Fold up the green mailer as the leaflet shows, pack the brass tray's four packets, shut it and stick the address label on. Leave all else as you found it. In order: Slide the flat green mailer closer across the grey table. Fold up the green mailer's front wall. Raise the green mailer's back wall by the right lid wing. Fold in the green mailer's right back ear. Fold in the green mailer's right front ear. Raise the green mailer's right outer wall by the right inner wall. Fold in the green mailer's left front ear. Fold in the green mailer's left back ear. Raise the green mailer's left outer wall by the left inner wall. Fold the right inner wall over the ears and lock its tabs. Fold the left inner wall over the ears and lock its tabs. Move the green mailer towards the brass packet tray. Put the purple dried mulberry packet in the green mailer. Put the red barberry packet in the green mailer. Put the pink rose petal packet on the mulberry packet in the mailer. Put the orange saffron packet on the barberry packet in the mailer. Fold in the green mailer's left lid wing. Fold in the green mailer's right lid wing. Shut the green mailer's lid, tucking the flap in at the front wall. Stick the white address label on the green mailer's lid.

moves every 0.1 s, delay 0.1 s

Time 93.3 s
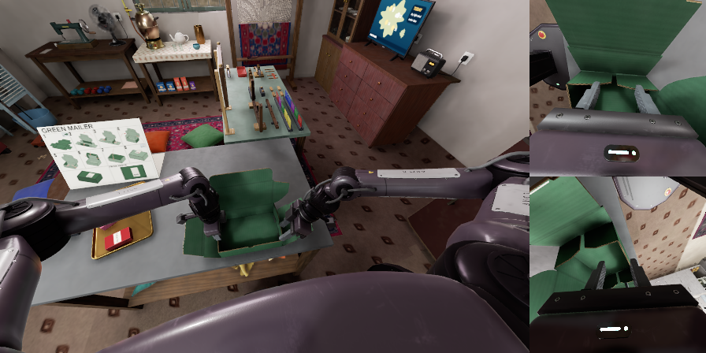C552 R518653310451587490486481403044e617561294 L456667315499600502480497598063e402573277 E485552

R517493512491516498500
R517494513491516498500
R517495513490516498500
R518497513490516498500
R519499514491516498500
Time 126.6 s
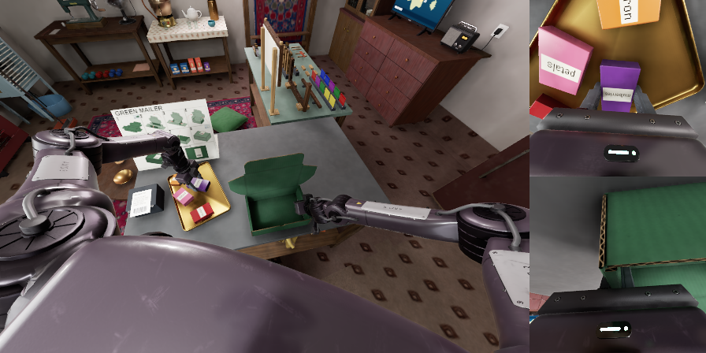C557 R542684338488582556402500478009e601576269 L419686361517598496523500597054e401569306 E520556

L501483498
L502467497500498500500
L507467492501495500500
L515476484500491500500
L522484477500487500500
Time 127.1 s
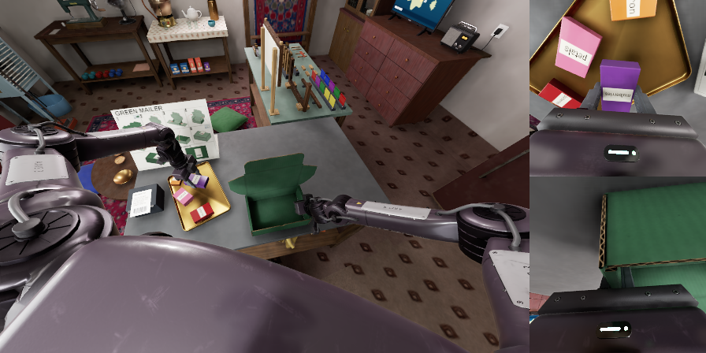C557 R542684338488582556402500478009e601576269 L421675358517598497518499598054e395564302 E520556

L526490474500484499500
L528493472500483499500
L528494472500483500500
L528494471499483500500
L528493471499483499500
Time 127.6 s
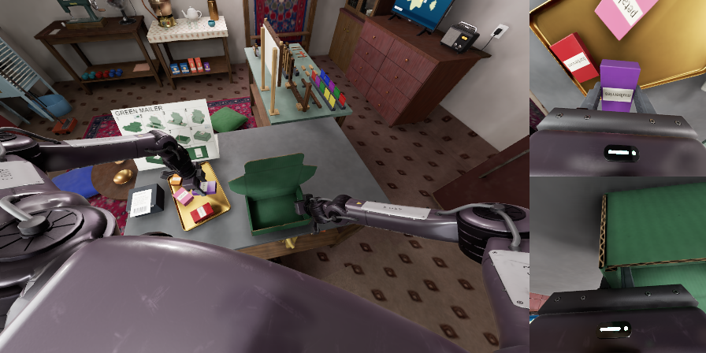C557 R542684338488582556402500478009e601576269 L435670344517598503487500599054e388559293 E520556

L528493471500483499500
L527494471500483499500
L528494472500483499500
L528493472500483500500
L528493471499483500500e503501506
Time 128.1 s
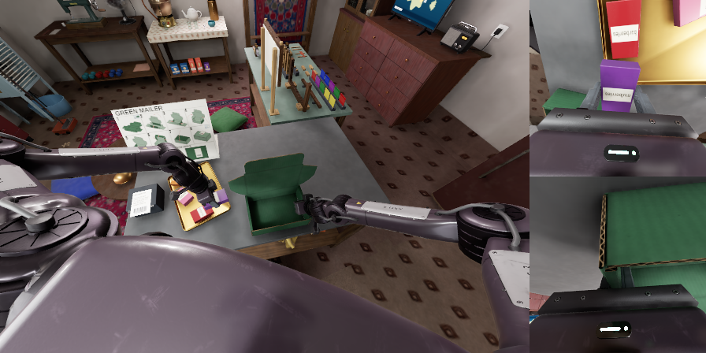C557 R542684338488582556402500478009e601576270 L452666328516598509453500588054e385558290 E520556

L527494471499482499500e505502508
L528494473500482499500
L527494473500482500500
L526495480500482500500
L525498488500482499500
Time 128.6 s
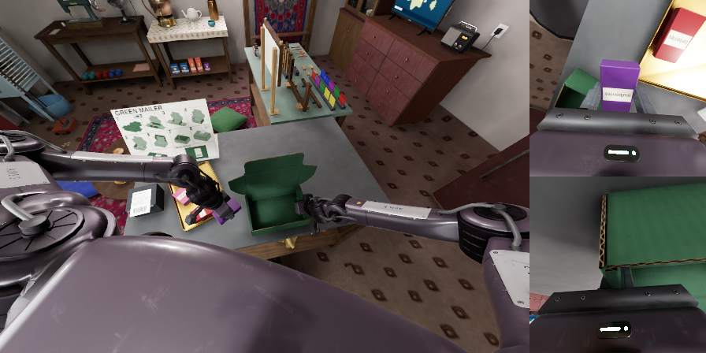C557 R541684338488582556402500478009e601576270 L466662315513598513426501567054e390562296 E520556

L523500495499483499500
L521500500499484500500
L520500504500484501500
L520501505500483501500
L520501505500482500500
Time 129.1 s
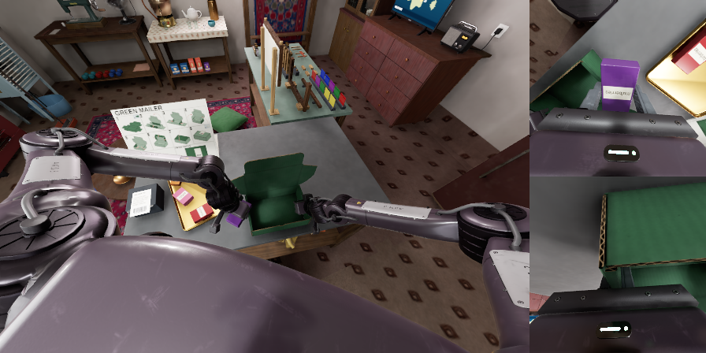C557 R541684338488582556402500478009e601576269 L478662315508598516409501541054e402569307 E520556

L520501505500482500500
L520501505500483500500
L520501505500484500500e530507515
L517502504500486500500e526504513
L515501503500489500500e519513505
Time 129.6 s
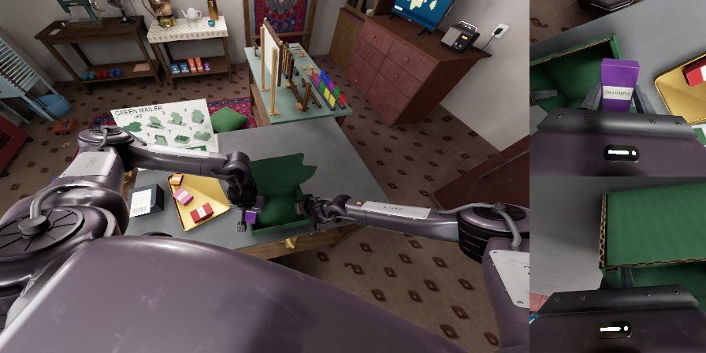C557 R541684338488582556402500478009e600576269 L488662319503598518401501510054e416575315 E520556

L513501503500490500500e511536489
L507502502500492500500e505537483
Le501518490
hold
hold
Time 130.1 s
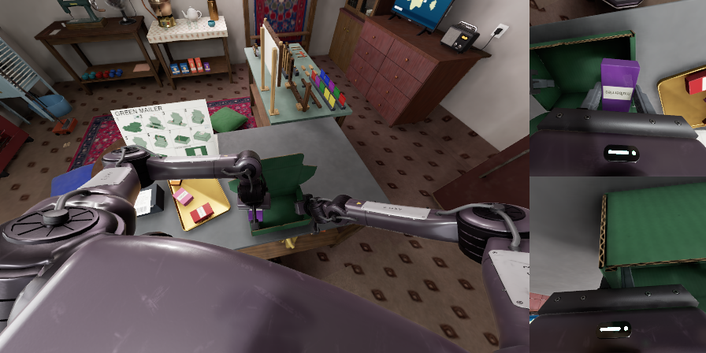C557 R541684338488582556402500478009e600576270 L491663320501598518400501500054e419587310 E520556

R500501499501501500500 L501501500
R500500495501507500500 L503501506500503500500e502494505
R499500491501513500500 L505501511500505500500e503489509
R499501489501516500500 L505501514500505500500e505486511
R499501488501517500500 L506501514500506500500e506487510
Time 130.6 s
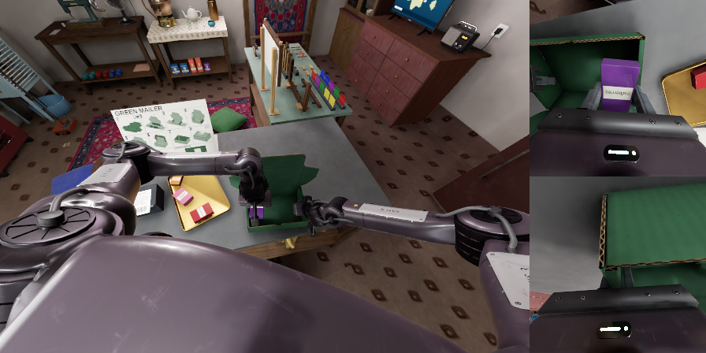C557 R541684335497582557400500494009e600579268 L493663324502598517400501505054e420583313 E520556

R499501489501517500500 L506500515500506500500e506491507
R498501489501516500500 L506501514500506500500e506495505
R499501493501510500500 L505506512500505500500
L504512510501504500500
L503525505
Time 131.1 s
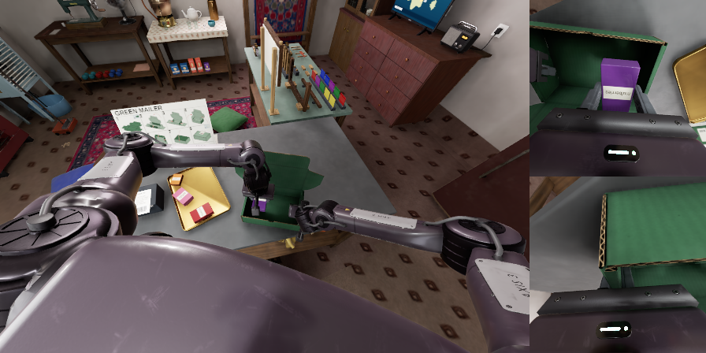C557 R541684331509582556401500516009e598585266 L496666332503598517401501515054e422581315 E520556

L501536501e504517492
L500539499e505517492
L500535498500500500500
L499527499
L500519499
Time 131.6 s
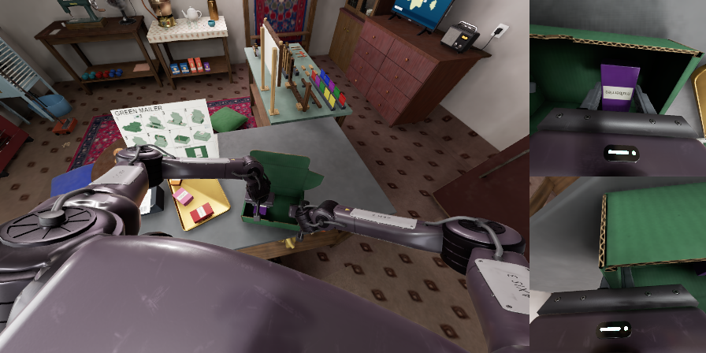C557 R541684331509582556401500516009e598585266 L496684333503598517401500516054e424588312 E520556

L500510498
L500504499
hold
R500500500503500499500
hold
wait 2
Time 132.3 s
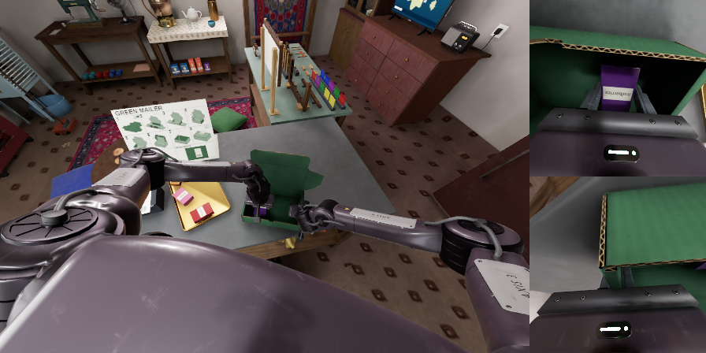C557 R541684331509583556401500516009e598585266 L496686333503598518401500516054e425589312 E520556

hold
L500500499
hold
R500500500
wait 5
L500501499500500500516
hold
hold
hold
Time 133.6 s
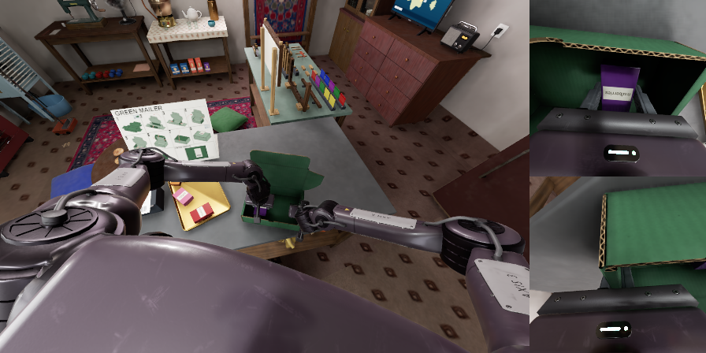C557 R541684331510582556401500516009e598585266 L496686333503598518401500516054e425589312 E520556

hold
hold
L500496499
L500482499
L500467499
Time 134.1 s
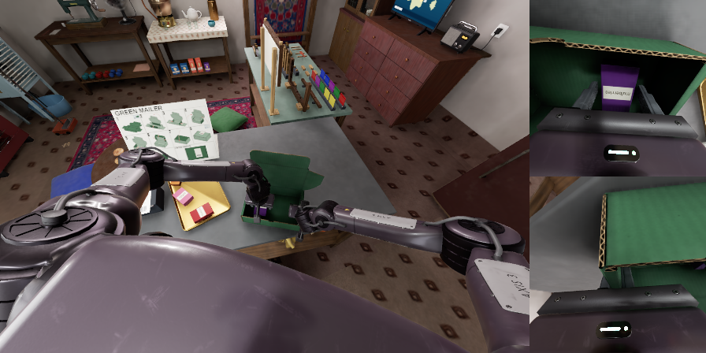C557 R541684331510582557401500516009e598585266 L496684333503598517401500516070e424589312 E520556

L500459499
L496461498500502500500
L483471498500506501500
L469482496500511501500
L457491494500515500500e457477485
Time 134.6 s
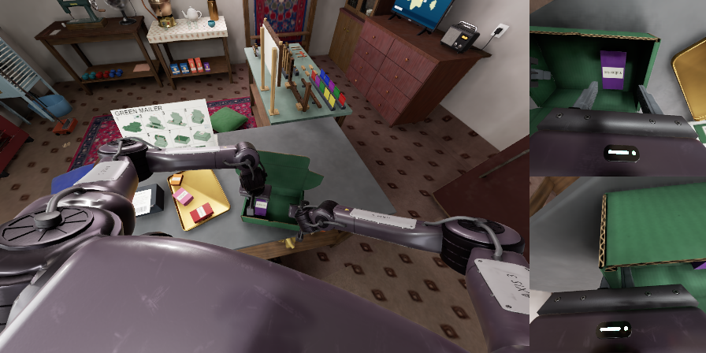C557 R540684331509582557401500516009e598585266 L489664332504598517403500525070e414580311 E520556

L450497493500518500500
L448499493500519500500
L448501493499519500500
L448503493500519500500
L448505493500519500500
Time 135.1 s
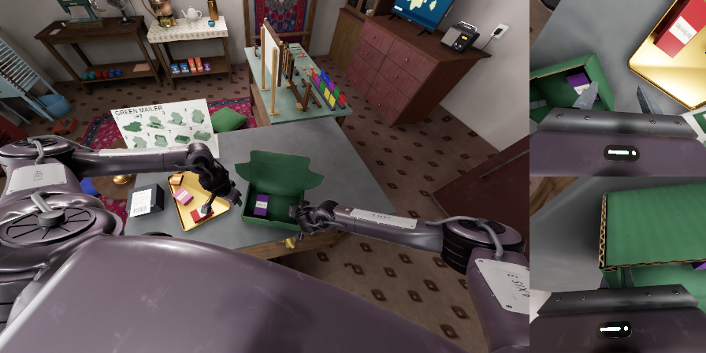C557 R541683331510582557401500516009e598585266 L461664328510598515418500557070e390565295 E520556

L448507492500519500500
L449508492500519500500
L449508493500519501500
L453507494500517501500
L472505496500510500500
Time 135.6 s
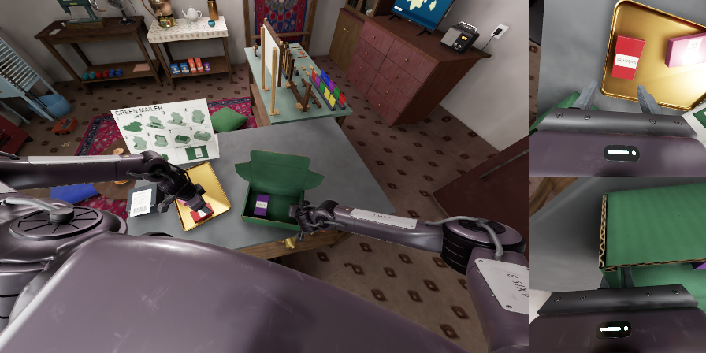C557 R541683332510582557401500516009e599585267 L433667325514598510442500581070e380551280 E520556

L492502498
hold
hold
L500514499
L500528499
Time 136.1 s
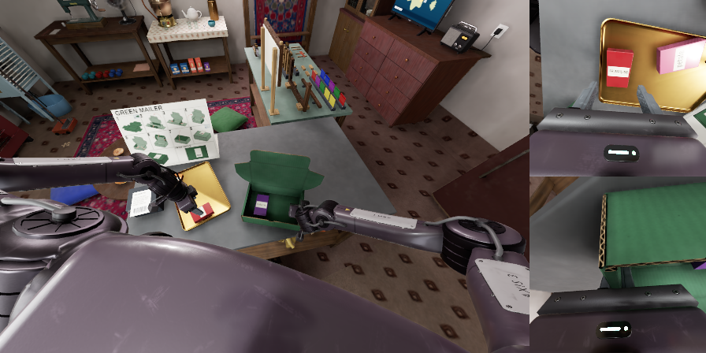C557 R541683332509582557401500516009e598585267 L431670324515598509444500583070e380551280 E520556

L500530499
L500526500
L500522499
L500519498
L500511499
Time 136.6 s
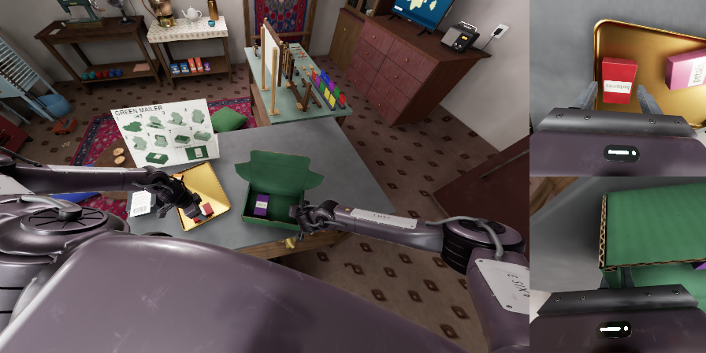C557 R541684331509582557401500516009e599585266 L431683324515598509444501583070e383559285 E520556

L501504499
hold
hold
L501501499501499500497
hold
L501502499
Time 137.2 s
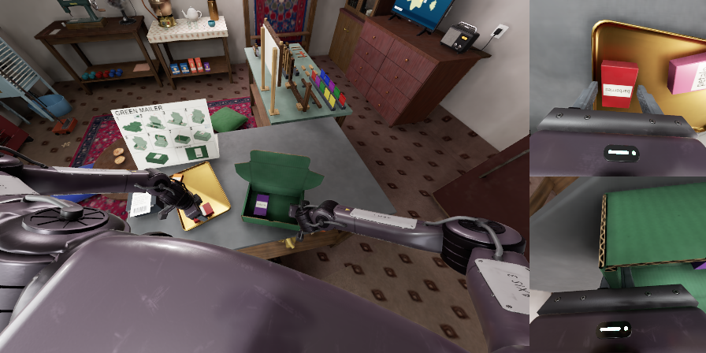C557 R541683332510582557401500516009e599585267 L431684324515598510444500583068e383560285 E520556

L500502500500500501497
hold
L500501501501500500497
hold
L499501500501500501497
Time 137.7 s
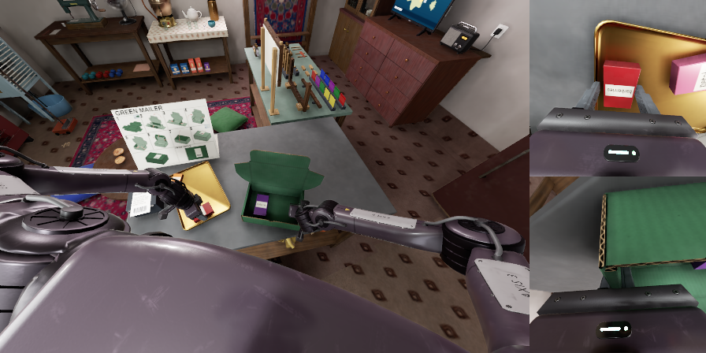C557 R541684332510582557401500516009e598585267 L431684324515598509444501583063e383560285 E520556

hold
L499501500501500501497
hold
L499501501501500500497
hold
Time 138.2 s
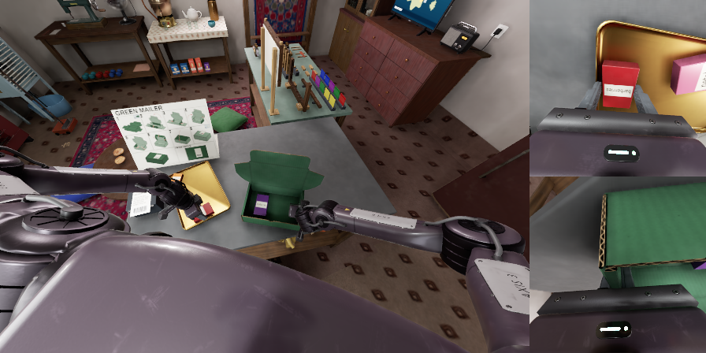C557 R541683332510582557401500516009e598585267 L431684324515598509444501583055e383560285 E520556

L499501501501500501497
hold
hold
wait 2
L500484500
L502467500
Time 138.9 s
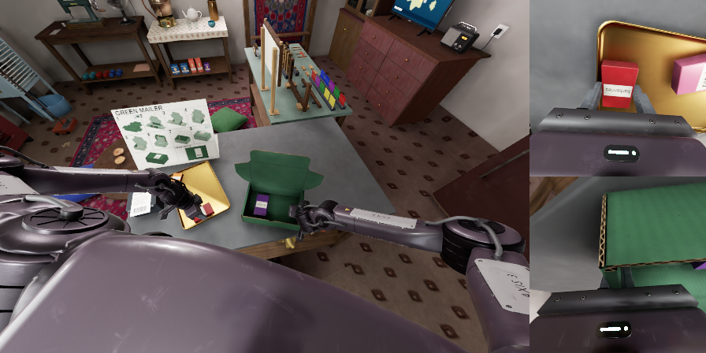C557 R541684332510582556401500516009e599585266 L431682324515598509444501583054e382558284 E520556

L515463500501504500500
L529469500500507500500
L540476501500510500500
L547480502500512500500
L550482501500513500500e514515524
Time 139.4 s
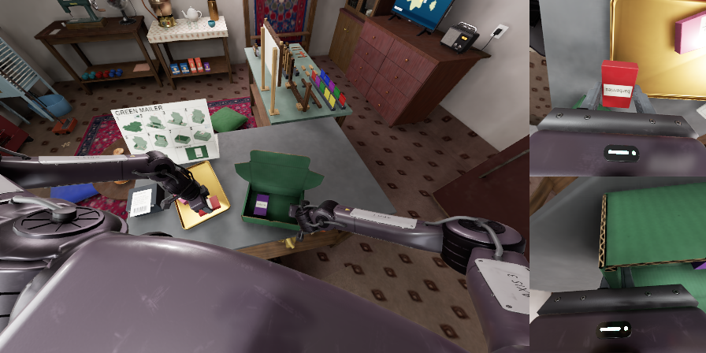C557 R541683332509582557401500516009e599585267 L447666325516598508456500590054e383558286 E520556

L551484501500513500500
L552489502501513500500
L552495501500513500500
L553498501500513500500
L553500501500514500500
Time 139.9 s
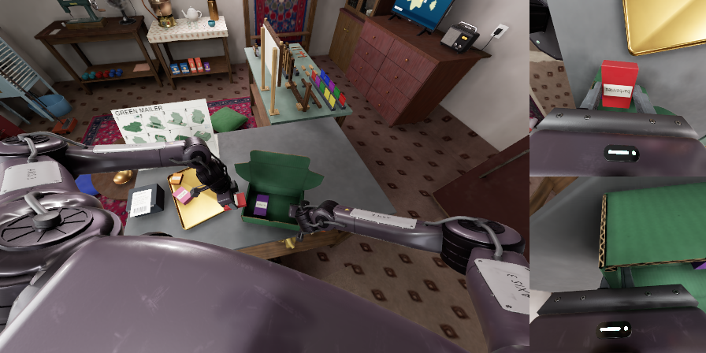C557 R541684331509582557401500516009e598585266 L476661327518598503480500598054e397569302 E520556

L554501501501514500500
L554501501501513500500
L553501501500513500500
L552502501500513500500e549509522
L547506500501512500500e547506518
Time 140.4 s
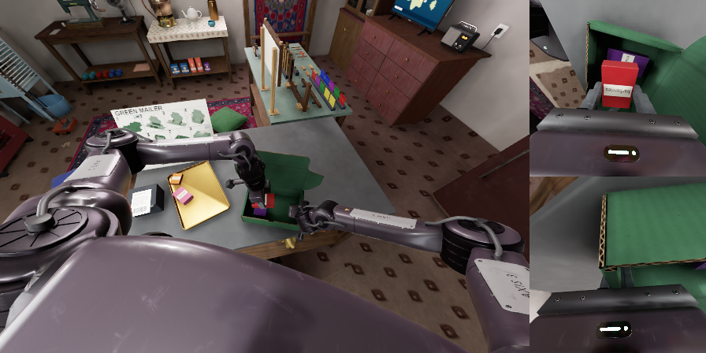C557 R541684331510582557401500516009e598585266 L505661328518598499506500600054e421578316 E520556

L539512500501510500500
L523525500500506500500
L508536499
L502539498500500499500
L500536499
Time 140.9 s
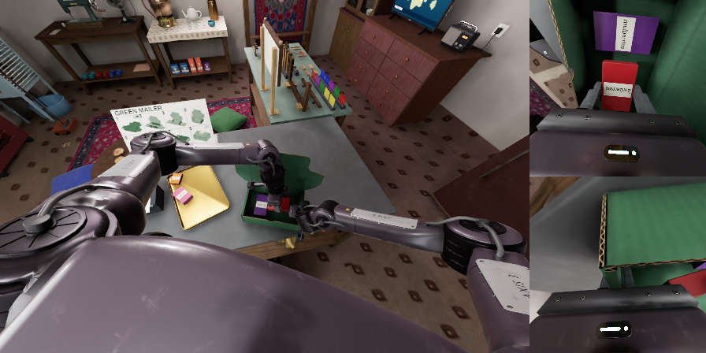C557 R541683331510582557401500516009e598585266 L516675328518598497516500599054e434584318 E520556

L500528500
L499520499
L499510499
hold
hold
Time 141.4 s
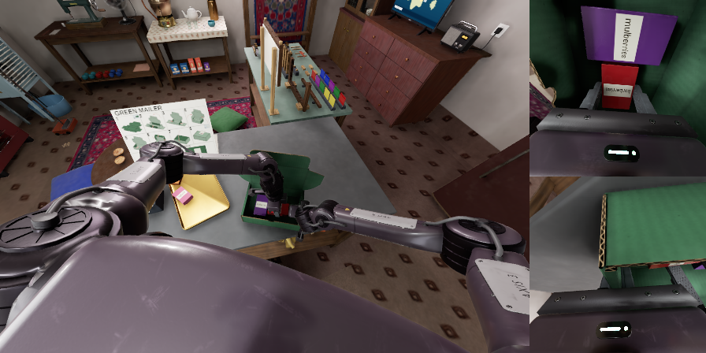C557 R541683331510582556401500516009e598585266 L516684329518598498516500599054e436588316 E520556

L499502499500500500511
hold
hold
hold
L500497499
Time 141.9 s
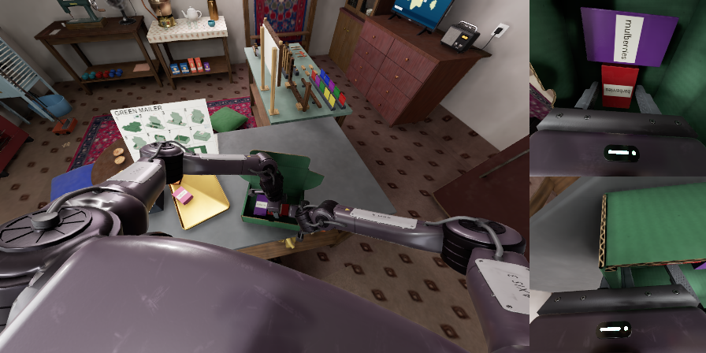C557 R541683331510582557401500516009e598585266 L515684329518598498516500599065e436588316 E520556

L500481499
L500464500
L498458500e492480508
L493461500500501500500
L476474502501503500500
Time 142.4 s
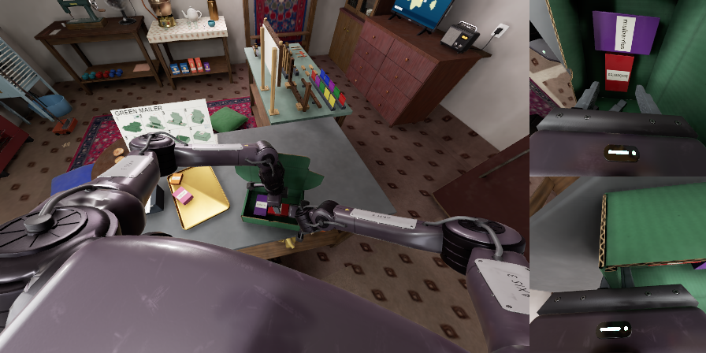C557 R541684331510582557401500516009e598585266 L514667329518598498516499599065e431581319 E520556

L459488504502505500500
L449496505502506500500
L446499505502506501500
L444501505502506501500
R500501499502500500500 L445501505502507500500
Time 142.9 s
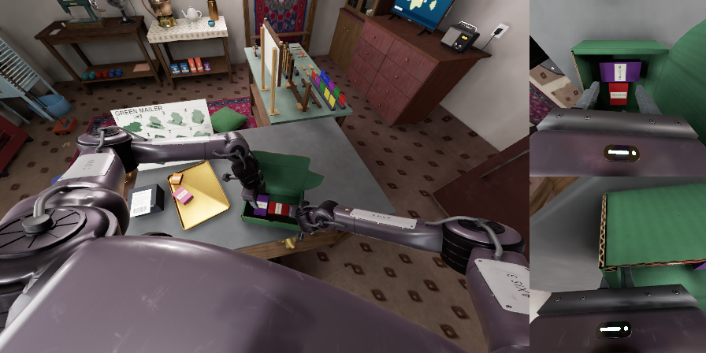C557 R541684331510582557401501516009e598585266 L488664332517598500527495596065e409573311 E520556

L445500505502507500500
L446500506502506501500
L446502506502506501500
L446503506503507501500
L445504507503507501500
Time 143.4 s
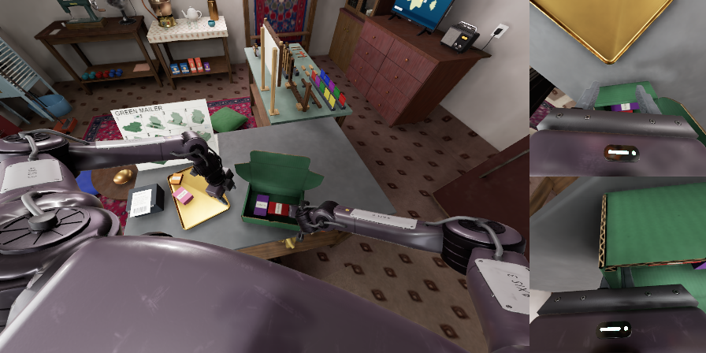C557 R541684331509582557401500516009e598585266 L458664335517599502539491592065e390564297 E520556

L446505507502506500500
L447505507502506500500
L446505508503506501500
L446505508503506501500
L446504508502507500500
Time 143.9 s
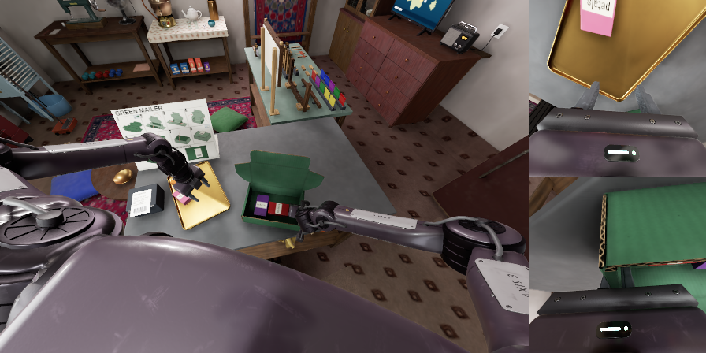C557 R541684331509582557401500516009e599585266 L428666340516599504550488586065e382556285 E520556

L446504508502507500500
L450504507503506501500
L470503503
L491501500
hold
